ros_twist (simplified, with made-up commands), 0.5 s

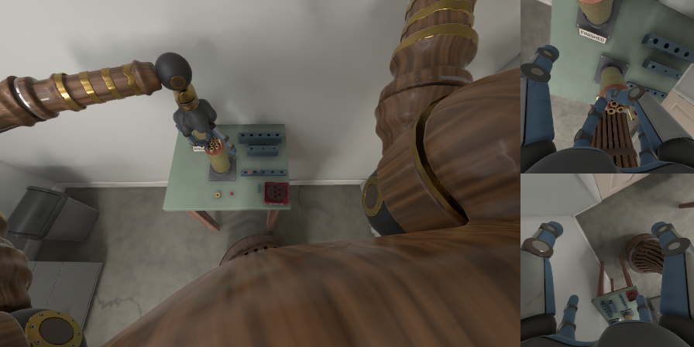R 108 -751 427, 0 0 -100, 0 100 0, 195, tips 0 -110 179, 109 0 179, 0 109 179, -109 0 179. L 562 3 228, 1 -2 -100, 67 -74 3, 6, tips 0 14 179, 115 0 177, 0 -12 179, -115 0 177. Base. Camera 94 -26 830, 39 -16 -91, -37 -93 0

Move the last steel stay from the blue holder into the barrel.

right_twist: {linear: {x: 0.000, y: 0.000, z: 0.000}, angular: {x: 0.00, y: 0.00, z: 0.00}}
right_gripper: {position: 0.195}
right_thumb: {thumb_x: 0.000, thumb_y: 0.000, thumb_z: 0.000}
right_index: {index_x: 0.000, index_y: 0.000, index_z: 0.000}
right_middle: {middle_x: 0.000, middle_y: 0.000, middle_z: 0.000}
right_ring: {ring_x: 0.000, ring_y: 0.000, ring_z: 0.000}
left_twist: {linear: {x: 0.000, y: 0.000, z: 0.000}, angular: {x: 0.00, y: 0.00, z: 0.00}}
left_gripper: {position: 0.016}
left_thumb: {thumb_x: 0.000, thumb_y: 0.019, thumb_z: 0.005}
left_index: {index_x: 0.015, index_y: 0.000, index_z: -0.008}
left_middle: {middle_x: 0.000, middle_y: -0.029, middle_z: 0.008}
left_ring: {ring_x: -0.015, ring_y: 0.000, ring_z: -0.008}
cmd_vel: {linear: {x: 0.000, y: 0.000}, angular: {z: 0.000}}
